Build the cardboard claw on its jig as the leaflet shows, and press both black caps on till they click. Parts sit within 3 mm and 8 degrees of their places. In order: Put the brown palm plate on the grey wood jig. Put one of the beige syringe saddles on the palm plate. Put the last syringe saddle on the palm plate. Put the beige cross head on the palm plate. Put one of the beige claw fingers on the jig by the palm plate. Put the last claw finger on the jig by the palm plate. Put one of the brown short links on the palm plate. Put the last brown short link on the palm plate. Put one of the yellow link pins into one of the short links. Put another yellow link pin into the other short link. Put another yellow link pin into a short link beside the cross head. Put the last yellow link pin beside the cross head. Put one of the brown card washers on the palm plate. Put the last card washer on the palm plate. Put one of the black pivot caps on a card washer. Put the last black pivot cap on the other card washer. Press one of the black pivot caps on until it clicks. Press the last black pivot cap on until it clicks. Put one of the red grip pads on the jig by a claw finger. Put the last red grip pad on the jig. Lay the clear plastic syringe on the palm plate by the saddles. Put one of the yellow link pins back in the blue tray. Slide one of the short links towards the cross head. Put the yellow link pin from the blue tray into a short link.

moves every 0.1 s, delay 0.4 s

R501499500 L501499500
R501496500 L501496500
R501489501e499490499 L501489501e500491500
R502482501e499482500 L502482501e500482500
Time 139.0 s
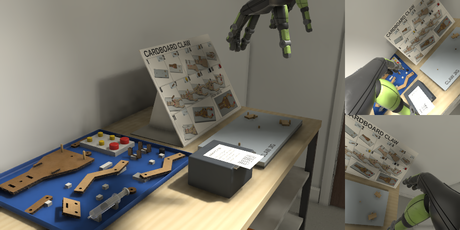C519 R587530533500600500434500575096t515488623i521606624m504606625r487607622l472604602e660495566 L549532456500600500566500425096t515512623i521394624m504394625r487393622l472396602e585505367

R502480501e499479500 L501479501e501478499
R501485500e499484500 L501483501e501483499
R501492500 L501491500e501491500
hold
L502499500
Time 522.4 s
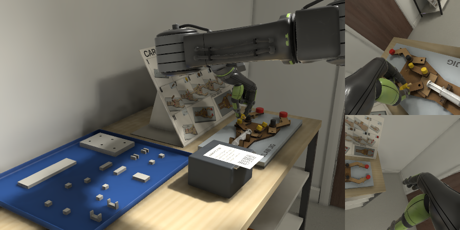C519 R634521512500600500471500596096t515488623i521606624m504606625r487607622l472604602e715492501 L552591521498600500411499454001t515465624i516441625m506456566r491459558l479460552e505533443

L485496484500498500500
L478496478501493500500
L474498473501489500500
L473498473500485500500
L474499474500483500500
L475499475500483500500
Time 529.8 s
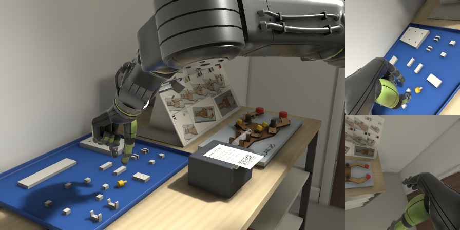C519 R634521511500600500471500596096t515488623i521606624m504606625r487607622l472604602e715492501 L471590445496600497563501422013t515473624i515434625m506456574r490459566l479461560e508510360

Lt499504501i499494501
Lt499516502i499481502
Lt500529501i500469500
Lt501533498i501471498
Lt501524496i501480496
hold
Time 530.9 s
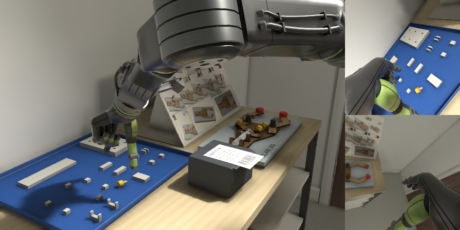C519 R634521511500600500471500596096t515488623i521606624m504606625r487607622l472604602e715492501 L471590445496600497563501422069t515511623i515398625m506456574r490459566l479461560e508510360

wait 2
L508498508t500484501i500511500
L515499517t500482498
L522499525t500484495i500510499
L528499530t500488488i500510488
L532499535t501490485i501512482
L534499537t501488489i501510485
L535499538t501488494i501509493
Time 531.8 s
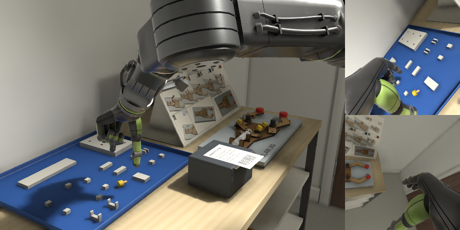C519 R634521511500600500471500596096t515488623i521606624m504606625r487607622l472604602e715492501 L474590448496600497563501422052t515499624i515408626m506456574r490459566l479461560e506511362

L536499538t500496499i500501499
L537499536t500498499i501504499m500500499r500500499l500500499
L538499535t500499500i501505500m500500501r500500501l501500500
L540500533501497502500l501500500e491510552
L542499531502494504500i500503500m500500501r500500501l500500501
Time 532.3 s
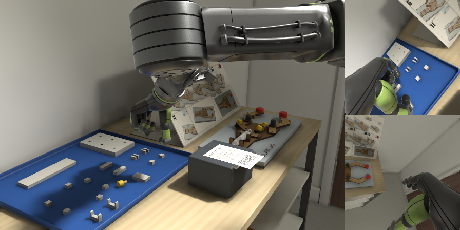C519 R634521511500600500471500596096t515488623i521606624m504606625r487607622l472604602e715492501 L491590467495600497563501423025t517480607i516425608m506456574r490459566l479461560e498517377

L543498529503493505500t500499499i500501499l499500500
L545500526503492504500t500497499i500503499m500500497r500500498l500500498
L546499524503492505500t500500499i500501500m500500499r500500499l500500499
L547499523502492505500t500498499i500503499m500500499r500500499e521516567
L547500522502491505500t501500501i500499501m500500501r500500501l500500501e528516566
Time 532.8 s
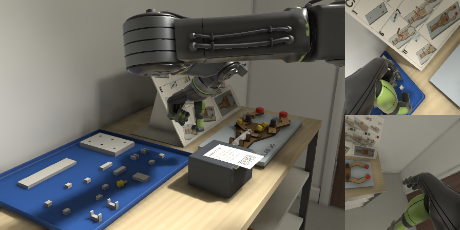C519 R634521512500600500471500596096t515488623i521606624m504606625r487607622l472604602e715492501 L512590487492600499567504426018t517477607i517431608m506456575r490459566l479461560e494523405

L548500521502491506500m500500501e534516563
L549501520502492506500t500500501e541515559
L548502519502492505500i500499500e546504556
L544504518501493504500e545491550
L537506516501496503500e542487540
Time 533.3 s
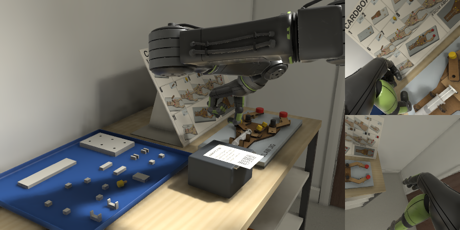C519 R634521512500600500471500596096t515488623i521606624m504606625r487607622l472604602e715492501 L537590501483598502577515438015t517475606i517433607m506456573r490460565l478461559e503532440

L524513509500498502500e530492525
L511518503e516498512
L503513500e506501504
Le501499501
hold
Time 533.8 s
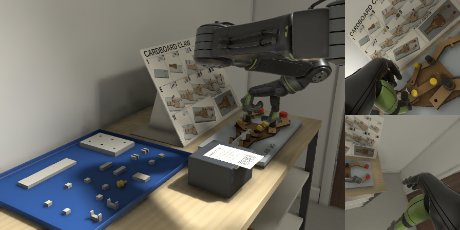C519 R635521512500600500471500596096t515488623i521606624m504606625r487607622l472604602e715491501 L561592511473596503583524449016t517475607i517431608m506456574r490460566l478461559e527533469

hold
hold
L500499499
hold
L499499498
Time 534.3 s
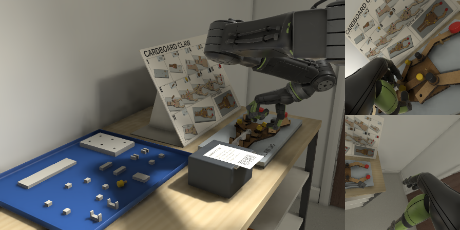C519 R635521512500600500471500596096t515488623i521606624m504606625r487607622l472604602e715492501 L564597512473596502583524449016t517475607i517431608m506456574r490460566l478461559e532532472

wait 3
L498504500500500498500
L497509501499499497500e500499500
L497510500e502496502
L498507500e503495503
L498505499
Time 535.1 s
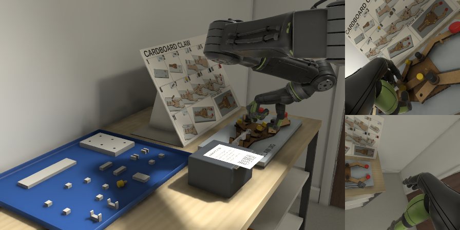C519 R635521512500600500471500596096t515488623i521606624m504606625r487607622l472604602e715492501 L564597512473596502583524449016t517475607i517431608m506456574r490460566l478461559e532532472

L499503499
hold
hold
L499502498m500500502
hold
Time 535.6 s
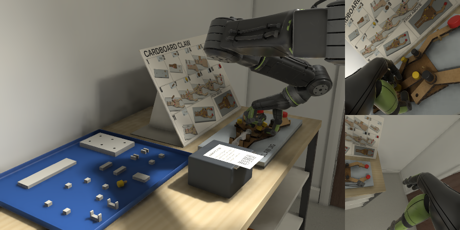C519 R635521512500600500471500596096t515488623i521606624m504606625r487607622l472604602e715492501 L563602513475597501584522450016t517475607i517431608m506456573r490460566l478461559e532531472

hold
L500503498m500500503
L500505499
hold
Lm499500504
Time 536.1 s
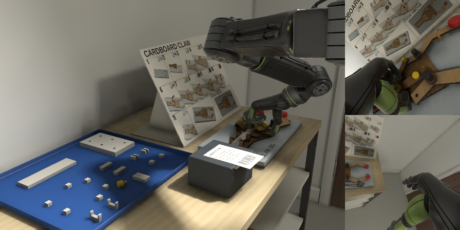C519 R635521512500600500471500596096t515488623i521606624m504606625r487607622l472604602e715492501 L563602513475597501584522450016t517475607i517431608m506456573r490460566l478461559e532531472

hold
hold
L498504497m500500505
Lt500498500i500502500m500500504
Lt500495500i500505500m500500502
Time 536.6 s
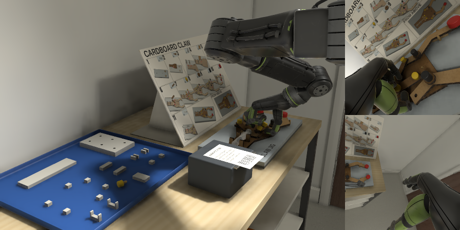C519 R635521512500600500471500596096t515488623i521606624m504606625r487607622l472604602e715492501 L563602513475597502584522450016t517475607i517431608m506457572r490460566l478461559e532532472

L498505496
Li501505500
L498504497i501505500
L498502497t501499500i501505500
L499500497t500501500i500505500
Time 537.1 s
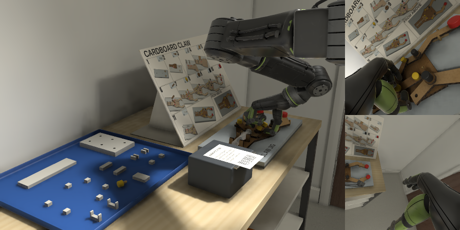C519 R635521512500600500471500596096t515488623i521606624m504606625r487607622l472604602e715492501 L563602513475597501584522450013t517473607i517433608m506457573r490460566l478461559e532531472

L499498498t500500499i500501499
L499494498t500497498i500503498m500499499r500500498l500500498
L500491498m501500497r500500497l501500497
L500490499t501496498i501504498e500489502
L499492499i501505498m500500497r500500497l501499497e502489503
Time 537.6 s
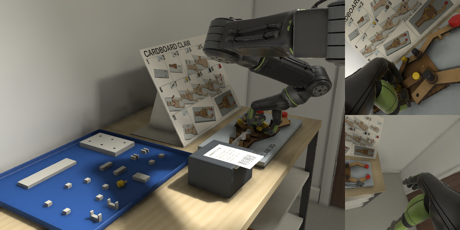C519 R635521512500600500471500596096t515488623i521606624m504606625r487607622l472604602e715492501 L562602513475597501584522450007t518470607i518440609m506457572r490460566l478461559e532531472

L500496499m500500497r500500497
Lt499497499m500500497l500500498
Lm500500497r500500497l500500498
Li501506497m500500497
Lt500495497i501508496l500499498
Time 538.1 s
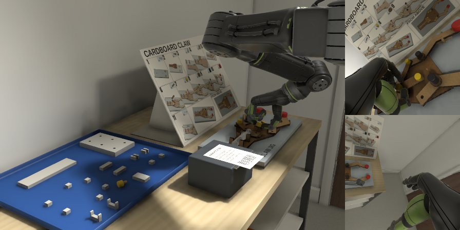C519 R635521512500600500471500596096t515488623i521606624m504606625r487607622l472604602e715492501 L562598512475597501584522450006t518469606i518439608m507457570r490460563l479461556e531528472

Lt500494497m500499498r499499498
L499499499502501497500t500493496i502509496m500499498
L499499499504502493500l500499499
L498499498505503490500m500499499r500499499l500499499
L498500498506504487500
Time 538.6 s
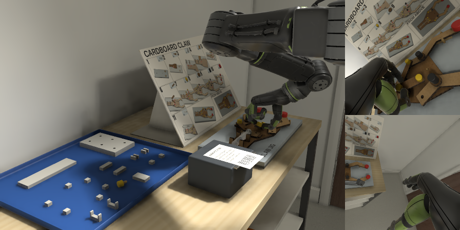C519 R635521512500600500471500596096t515488623i521606624m504606625r487607622l472604602e715492501 L562598512475597501584522450006t518469607i518439608m506457565r491460559l479460553e531528472

L498500498508504485500
L499499498508504485500r500499499
L499499498507504487500e480498480
L499499499505503489500
L500499499503502493500
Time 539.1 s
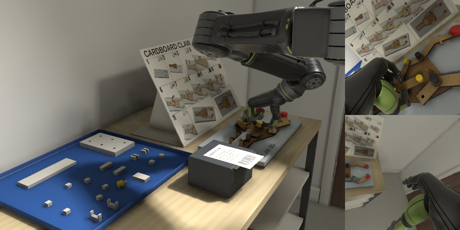C519 R635521512500600500471500596096t515488623i521606624m504606625r487607622l472604602e715492501 L562599513490599509584513447006t518469607i519440609m506455563r490458557l478458551e524527467

hold
hold
L500499499501503500500
L500499499501506499500
L499499499501510499500
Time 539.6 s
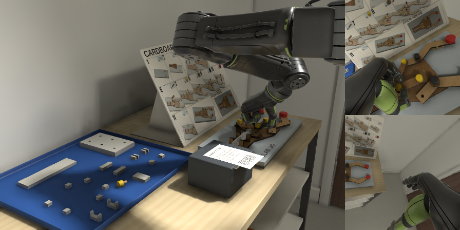C519 R634521512500600500471500596096t515488623i521606624m504606625r487607622l472604602e715492501 L563599513513597519582501443006t518469607i519440609m506455563r490457556l478458551e513527457

L499499499501514499500
L500499499501516498500
L500499499501516498500
L499499499501516498500e491494486
L499500499501517498500
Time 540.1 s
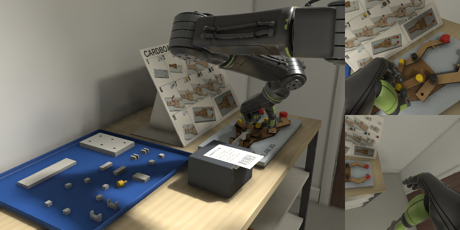C519 R635521512500600500471500596096t515488623i521606624m504606625r487607622l472604602e715492501 L563599513515597519576501435006t518469607i519440609m506455563r490457556l478458551e511527454

L500500499501516498500
L500500499501515498500
L499500499501513499500
L499501499501511499500e496493494
L500500499501509499500
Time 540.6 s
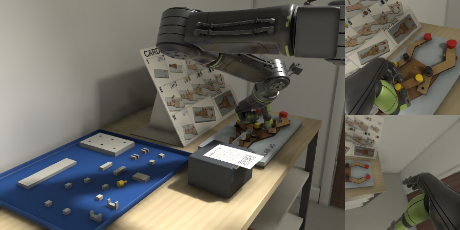C519 R634521512500600500471500596096t515488623i521606624m504606625r487607622l472604602e715492501 L563599513524596514552499415006t518469607i519440609m506455563r490457556l478458551e505524446

L500499499501507499500
L500499499
hold
hold
L501500500
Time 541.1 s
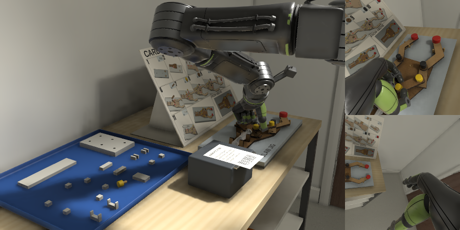C519 R634521512500600500471500596096t515488623i521606624m504606625r487607622l472604602e715492501 L563600512529595509531500405006t518469607i519440609m506455563r490457556l478458551e502521442

L501501500501499501500
L500502500
L500502499
hold
L501500499
L501500499
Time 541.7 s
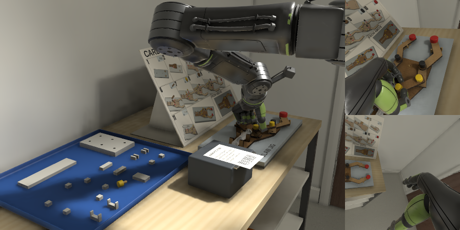C519 R634521512500600500471500596096t515488623i521606624m504606625r487607622l472604602e715492501 L563600513529595509529500404006t518469607i519440609m506455563r490457556l478458551e502522441

L500501499
hold
hold
hold
hold
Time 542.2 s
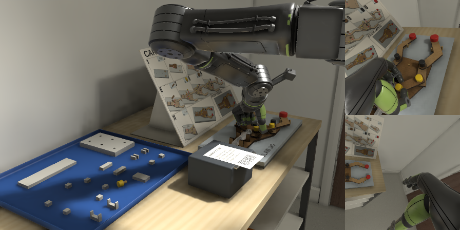C519 R634521512500600500471500596096t515488623i521606624m504606625r487607622l472604602e715492501 L563602513528595509529501404006t518469607i519440609m506455563r490457556l478458551e502523441

L501498499499500499500
L502498499
L502499499500500501500
L501499499500500502500
L501499499499500503500
L501499500499501503500
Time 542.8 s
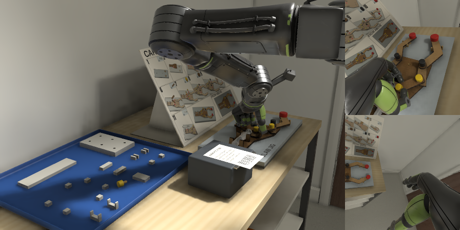C519 R634521512500600500471500596096t515488623i521606624m504606625r487607622l472604602e715492501 L563602512529595509529500404006t518469607i519440609m506455563r490457556l478458551e502523441

L501499500499500504500
L501500499499500504500
hold
L500499499
hold
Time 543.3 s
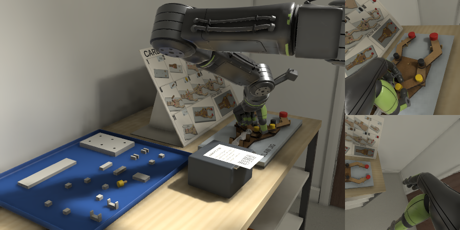C519 R634521512500600500471500596096t515488623i521606624m504606625r487607622l472604602e715492501 L563602512526596507528500404006t518469607i519440609m506455563r490457556l478458551e503522443

hold
hold
L501499500500499501500
L501500500500499502500
hold
L500500499500500502500
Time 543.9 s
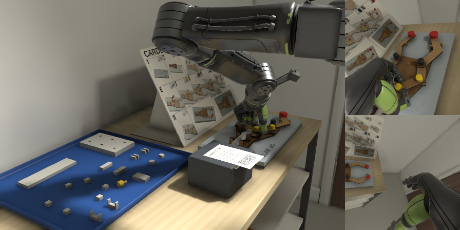C519 R634521512500600500471500596096t515488623i521606624m504606625r487607622l472604602e715492501 L563602512522597506528500404006t518469607i519440609m506455563r490457556l478458551e504522444

L500500499
hold
hold
Lt500497499i500505498
Lt500501500i500501500
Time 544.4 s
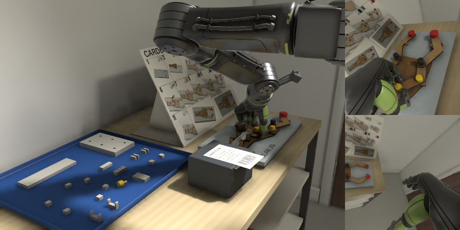C519 R634521512500600500471500596096t515488623i521606624m504606625r487607622l472604602e715492501 L563602513519598506529501404006t518469607i519440609m506455563r490457556l478458551e505522446

Lt500502500i500498500
Lt500505500i500495500
Lt499506500i499490500m500501503r500501502l500501501
Lt500504500i499493499m500501506r500501504l500502504
Lm500502507l500501503
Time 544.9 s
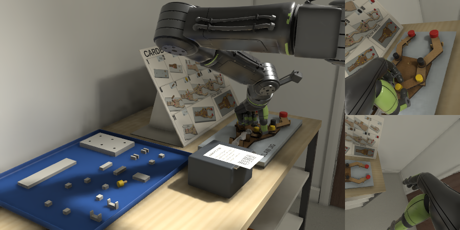C519 R634521512500600500471500596096t515488623i521606624m504606625r487607622l472604602e715492501 L563602513519598506529501404007t517469607i519440609m506455563r490457556l478458551e505522446

Li499500499m500500506r500501506l501501505
Lm500500505r500501505l501501504
Lr500501505l501501504
L500498500r500500502l500500502
L500496500m500500501r500500501
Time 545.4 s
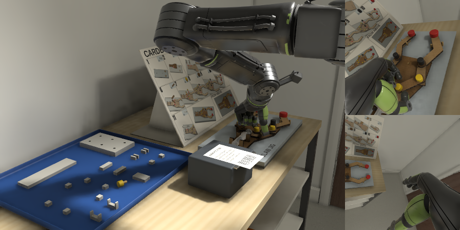C519 R634521512500600500471500596096t515488623i521606624m504606625r487607622l472604602e715492501 L563603513519598506529501404016t517475607i518431608m506457570r490459560l478460554e505522446

L501492499l500500501
L501489499
L500485499
L500481499
Re501500500 L500479499e499486498
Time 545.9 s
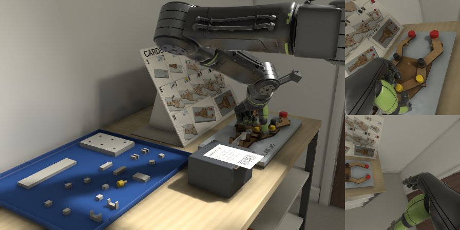C519 R634521512500600500471500596096t515488623i521606624m504606625r487607622l472604602e715492501 L563602513519598506529500404016t518475607i517431608m506456574r490460566l479461559e505522446

L500478500e499484498
L501483500e500489499
L501492500
hold
L500498499
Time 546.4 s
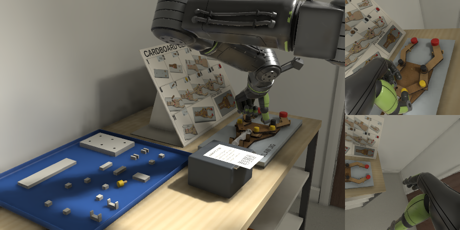C519 R634521512500600500471500596096t515488623i521606624m504606625r487607622l472604602e715492501 L563592512519598507529501404016t518475607i517431608m506456574r490460566l479461560e504517444

hold
L500499499t500500501i500499502
Lt500506508i498492510
Lt500519516i498478517
Lt499530515i498471513
Lt500529507i500477505
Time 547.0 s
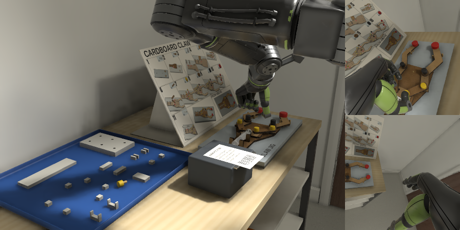C519 R634521512500600500471500596096t515488623i521606624m504606625r487607622l472604602e715491501 L563589513519598506529500404016t518475607i517431608m506456574r490460566l479461560e503514444

Lt499518500i501487499
Lt498508499i501494499
hold
hold
hold
